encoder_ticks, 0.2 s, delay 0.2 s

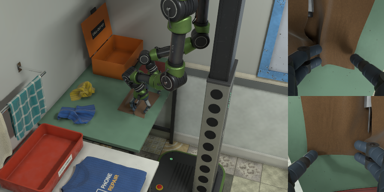R joints -18 -9 82 11 -107 18, 304 -130 29, 7 0 -100, 100 0 7, 62, tips 0 -40 145, 12 39 147, -12 39 147. L joints -27 -5 78 16 -105 26, 312 77 29, 7 0 -100, -100 0 -7, 48, tips 0 33 145, 12 -32 147, -12 -32 147. Torso joints 829. Base. Camera -278 1647 1401, 27 -75 -60, -94 -34 1
1841,1942,2981,2174,832,2253,62,0,-40,145,12,39,147,-12,39,147,1745,1989,2935,2230,851,2346,48,0,33,145,12,-32,147,-12,-32,147,829,0,0,2048

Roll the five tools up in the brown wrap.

1841,1949,2957,2173,845,2251,62,0,-40,145,12,39,147,-12,39,147,1746,1996,2913,2228,865,2341,48,0,33,145,12,-32,147,-12,-32,147,829,0,0,2048
